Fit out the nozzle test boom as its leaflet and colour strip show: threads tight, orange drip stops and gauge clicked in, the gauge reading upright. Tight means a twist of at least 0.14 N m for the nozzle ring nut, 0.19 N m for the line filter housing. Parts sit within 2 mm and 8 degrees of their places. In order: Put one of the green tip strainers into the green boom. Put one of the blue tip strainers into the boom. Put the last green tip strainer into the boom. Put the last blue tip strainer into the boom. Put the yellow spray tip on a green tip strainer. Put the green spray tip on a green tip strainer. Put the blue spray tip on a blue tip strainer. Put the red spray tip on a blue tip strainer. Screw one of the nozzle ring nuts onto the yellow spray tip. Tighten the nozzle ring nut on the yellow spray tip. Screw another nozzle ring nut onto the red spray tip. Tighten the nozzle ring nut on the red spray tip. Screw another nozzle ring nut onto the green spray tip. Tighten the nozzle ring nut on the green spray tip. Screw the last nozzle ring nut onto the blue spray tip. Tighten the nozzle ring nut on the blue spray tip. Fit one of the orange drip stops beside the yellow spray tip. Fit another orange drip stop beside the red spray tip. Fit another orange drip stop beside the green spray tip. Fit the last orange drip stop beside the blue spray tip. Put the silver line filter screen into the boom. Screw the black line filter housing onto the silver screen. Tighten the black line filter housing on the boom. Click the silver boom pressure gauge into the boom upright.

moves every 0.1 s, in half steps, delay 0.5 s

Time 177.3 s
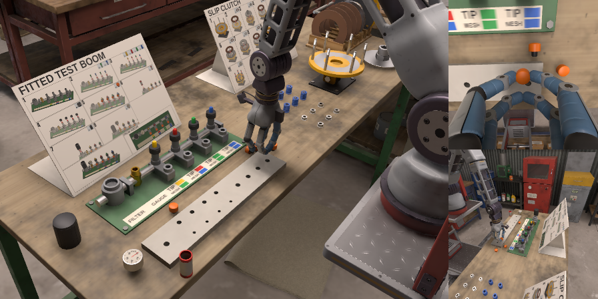C537 R525679486500600500563500578017t519484646i518516646m482505643r482493643e547529459

R398486461500500500500i500481492r500507497
R403490463t500512495m500495497r500506497
R411492465i500483493m500496498r500504498
R428494472t500511496i500484494
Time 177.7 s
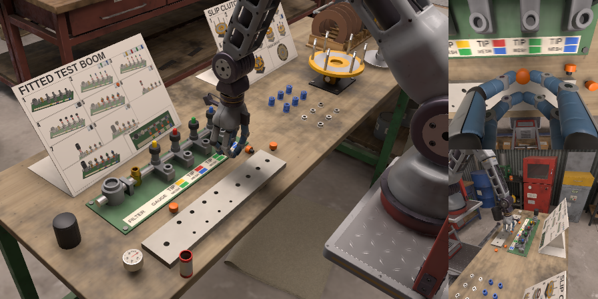C537 R502676477500600500563500578017t519484646i518516646m482505642r482493643e536530449

R448498481
R472500490
hold
hold
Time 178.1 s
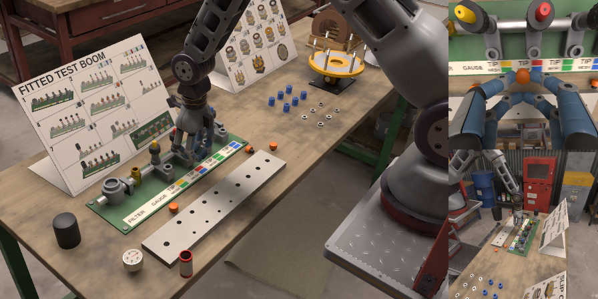C537 R481673469501600500563499578017t519483646i518516647m482505642r482493643e528534441

hold
R501510502
R498518501t500514494i500480491m500492496r500508496
R498518501t500524488i500467482m500480488r500521488
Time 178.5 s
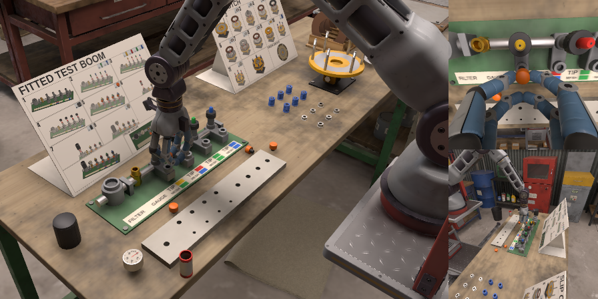C537 R472673465500600500563499578017t519483646i518516647m482505642r482493643e525536439

R500512500t500532481i500456471m500469478r500531478
R500512500
R500512500t500532481i500455470m500469478r500531478
R500512500
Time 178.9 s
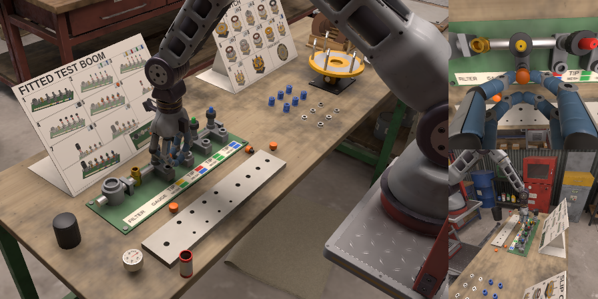C537 R471675465500600500563500578017t519483646i518516646m482505642r482493643e524538440

R502512499t500531482
R501512502
R501510502
R502508499
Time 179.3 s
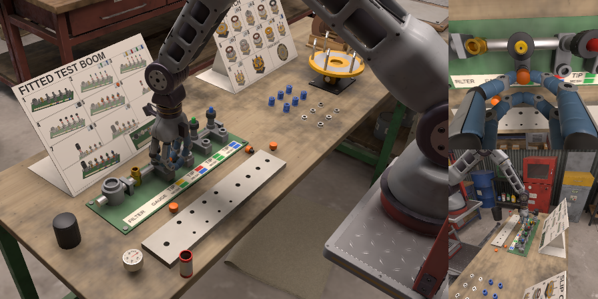C537 R471677465500600500563500578015t519485645i518516646m482504641r482494642e523540440

R502510499t500530483i500457472m500472480r500530480
Rt500528485i500460475m500474483r500527482
Rt500526487i500462478m500476485r500525485
R503504501t500525488i500463480m500478487r500523486
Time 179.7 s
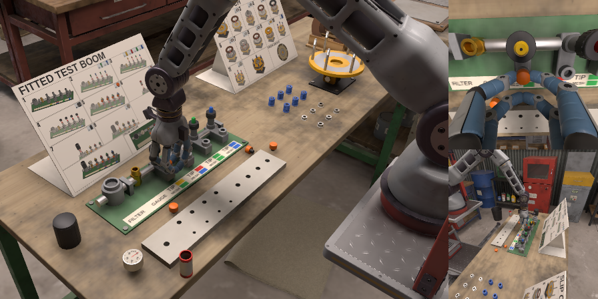C537 R471679465500600500563500578015t519485645i518516646m482504641r482494642e522541441

R501500502i500464480r500522487
R501496502t500524488i500465481m500479487
R501494502t500524489i500466482m500480488r500520488
Rt500523489i500468483m500481489r500519489
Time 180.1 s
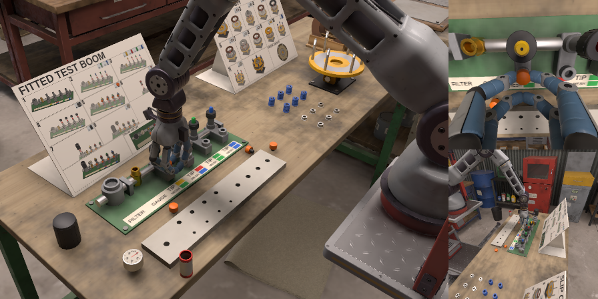C537 R471679465500600501563500578015t519484646i518516646m482504642r482494642e522541440

Rt500522490i500468484m500482490r500518490
Rt500522490i500470485m500484491r500517491
Rt500521491i500471486m500485492r500516492
Rt500516493i500478490m500488494r500512494
Rt500506498i500492497m500496498r500504498
R500498500t500500499i500501500m500500499r500500499
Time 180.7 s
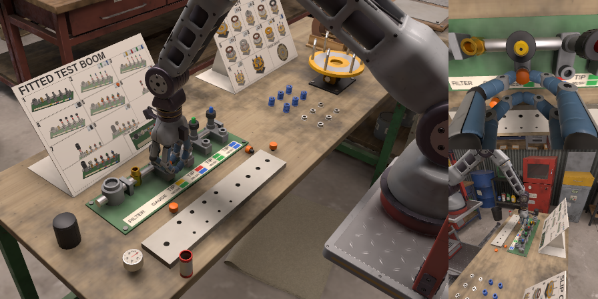C537 R471679465500600500563500578016t519483646i518515647m482504642r482494643e522541441

Rt500499500m500501500r500500499
R500494500r500500499
R505478503i500500499m500501500r500499500
R513464507t500498499i500503499m500502500r500498500
R539462519t500494500i500507500m500510502r500491502
R565470534t500495500m500513503r500489503
R585486543500498500500t500498500m500513503r500489503
R592504547m500509502r500492502
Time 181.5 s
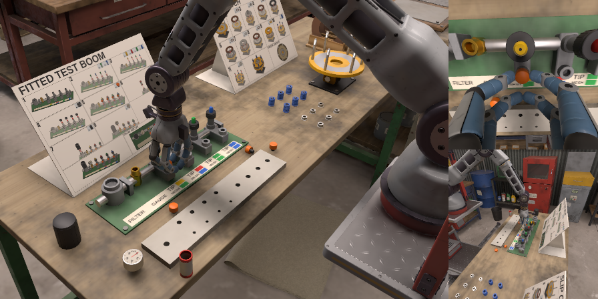C537 R472676465500600500563500578020t519481647i518517647m482507643r482491643e523539440

R595512548500498500500
R595516548m500503501
R595516548500498500500
R595516548
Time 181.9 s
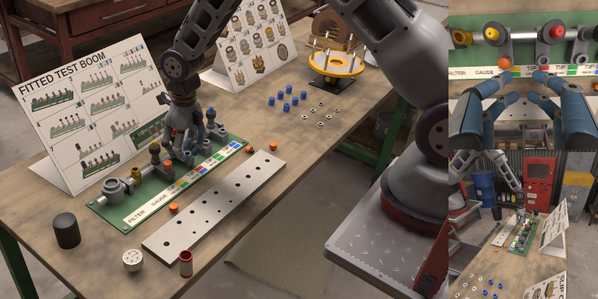C537 R484671472500600500563500578031t519476647i518523647m482518645r482482645e532531444

R595516548499498498500
R595518548
R595518548
R593516549502498499500
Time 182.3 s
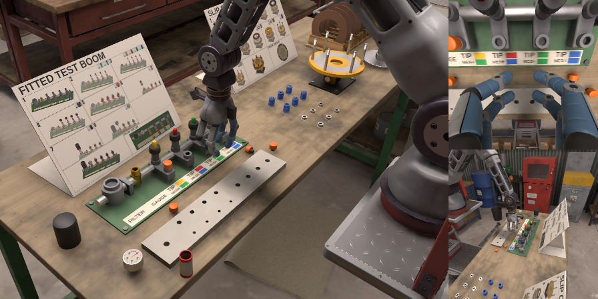C537 R505674482499600500562500579031t519477646i518523647m482523646r482477646e541529453

R588516546
R580516540500498500500
R562518531
R545520522
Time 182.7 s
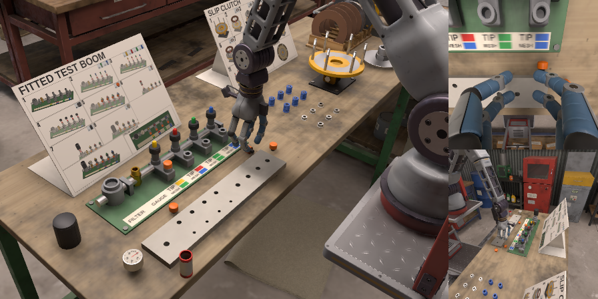C537 R525678493500600500561501579031t519477646i518523647m482523647r482477646e551529463

R523514512
hold
hold
hold
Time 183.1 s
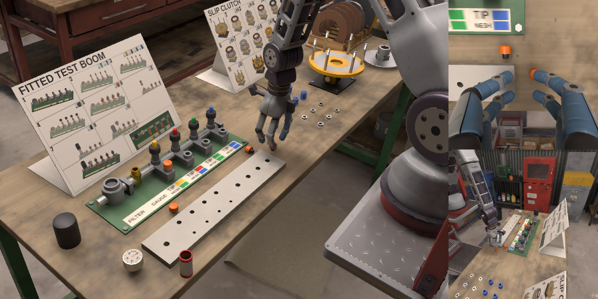C537 R543682502499600500560501580031t519477646i518523647m482523647r482477646e560531472

R499508498
R499518496
R497526499
R498530501t500501500i500498500m500498500r500501500
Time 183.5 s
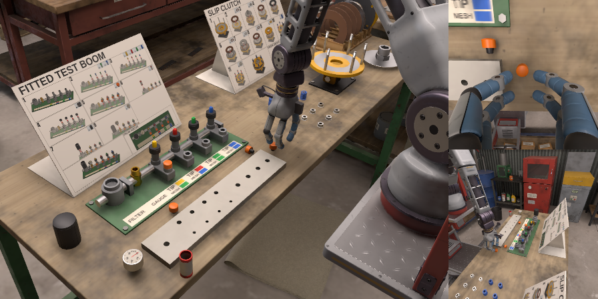C537 R545683503500600500560500580031t519477646i518523647m482523647r482477646e562532474

R500524500t500504500i500495500m500495500r500504500
R500512500t500504500i500495500
R500506500t500504500i500495500m500495500r500504500
Rt500504500i500495500m500496500r500504500
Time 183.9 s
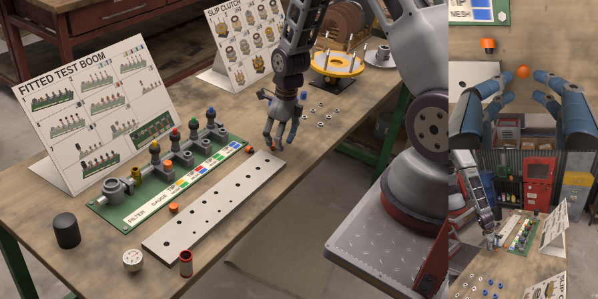C537 R545686503500600500560500580031t519477646i518523647m482523647r482477646e560535475

Rt500504500r500504500
Rt500504498i500493497m500493497r500506498
Rt500509496i500485493m500487494r500512495
Rt500512495i500480491m500483492r500516493
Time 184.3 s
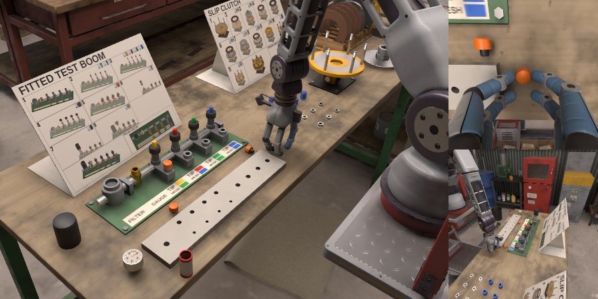C537 R545690503500600500560500580022t519481646i518519647m482518647r482481646e559537477

R500498500t500513495
R491486497t500514495i500481493m500492497r500509497
R479472492
R457464482m500492497
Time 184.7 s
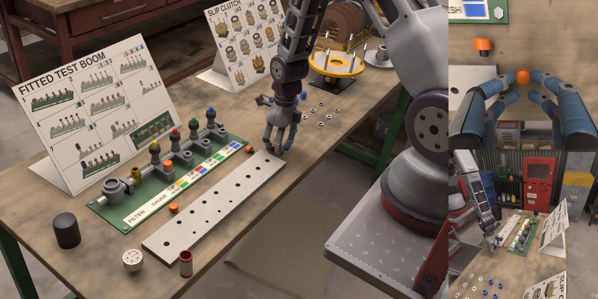C537 R545690503500600500560500580018t519482646i518516646m482511644r482488644e559537477

R438460475
R424464471500502500500
R415470470
R410478467500502500500
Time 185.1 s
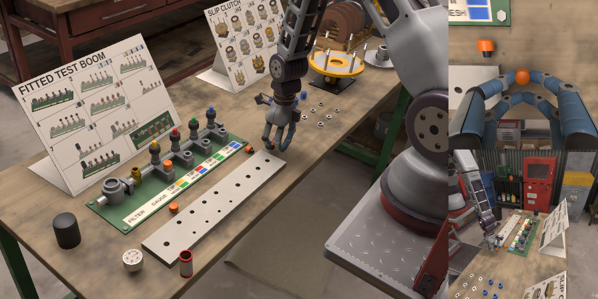C537 R543687502500600500560500580017t519483646i518516646m482505642r482494643e559535475

R412482467
R410486467500502500500
R410486465
R410486465498502501500
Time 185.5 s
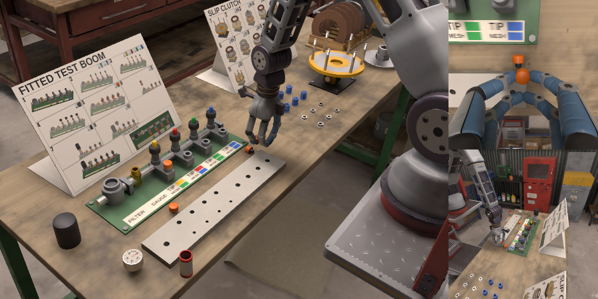C537 R527679496500600500560500580017t519483646i518516646m482505642r482494643e551531465

R412486467498502501500
R417488469500502500500
R424490471500502500500
R438494477
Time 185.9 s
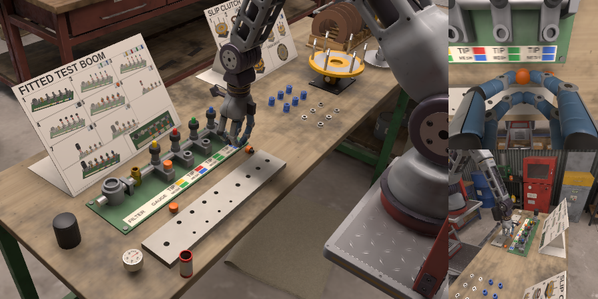C537 R505675487500600500561499579017t519483646i518516646m482505642r482494643e542531457

R455498483
R476500491
hold
hold
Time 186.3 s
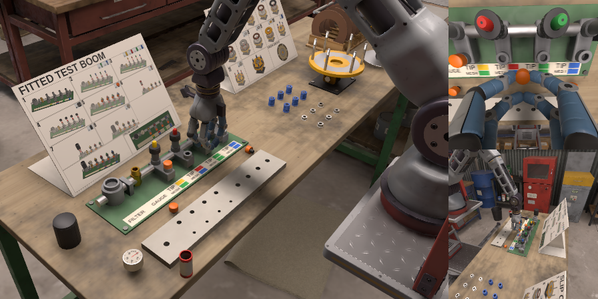C537 R490673482501600500563499578017t519483646i518516646m482505642r482494643e534533450

hold
R500508500
R501518502t500517492i500475488m500487493r500513493
R501520502t500527486i500462478m500475484r500526484
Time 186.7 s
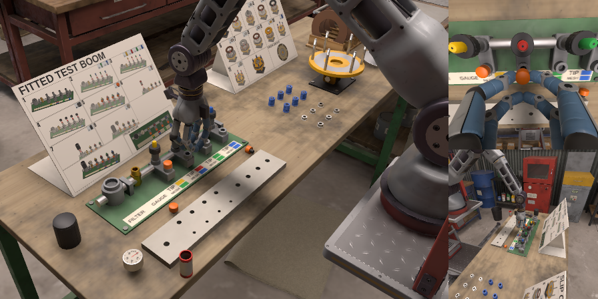C537 R483673479500600500563500578017t519483646i518516646m482505642r482494643e531535448

R500514500t500531482i500457472m500469478r500531478
R500512500t500532482i500456471m500469478r500532478
R500512500m500469478
R500512500i500456470r500532477
R500510500
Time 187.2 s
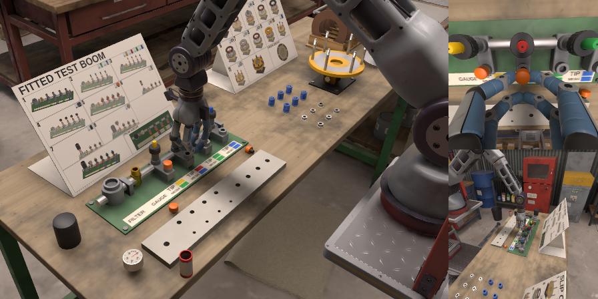C537 R483676480500600500563500578016t519484646i518516646m482504642r482494643e530537449

R500510500
R500510500
R500508500
R500508500t499530484i500457473m500471480r500530480
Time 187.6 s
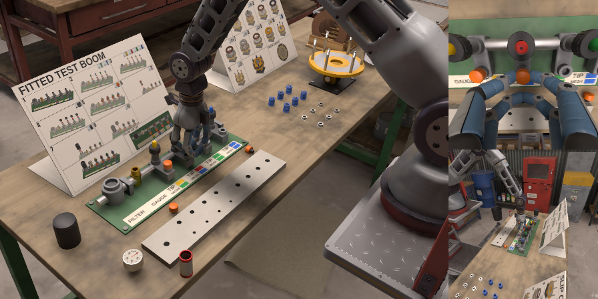C537 R483678480500600500563500578015t519484646i518516646m482504642r482494642e529538450

Rt499528485i500460476m500473483r500527482
Rt500526487i500462478m500475485r500525484
R502504499t500525488i500464480m500477486r500524486
R502500499t500524488m500478486r500523486
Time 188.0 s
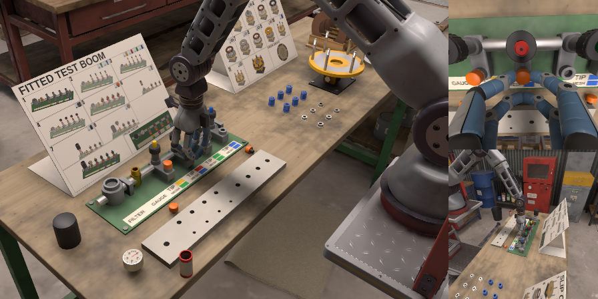C537 R483679480500600500563500578015t519485646i518516646m482504642r482494642e528539450

R502498499t500524489i500466482m500479487r500522487
R500494500t500523489i500467482m500480488r500521488
Rr500520488
Rt500522490i500468484m500481489r500520489
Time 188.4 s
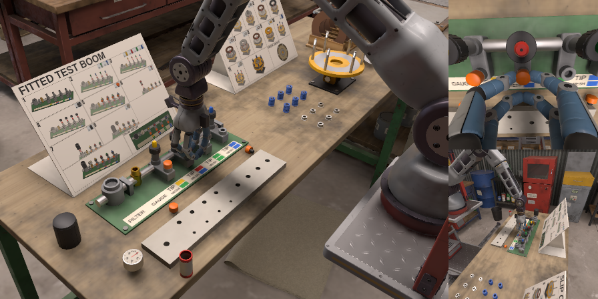C537 R483679480500600500563500578016t518484646i518516646m482504642r482494643e528539450

Ri500469484r500519489
Rt500521490
Rt500525488i500465480m500478486r500523486
R500502500t500531483i500457472m500470479r500531478
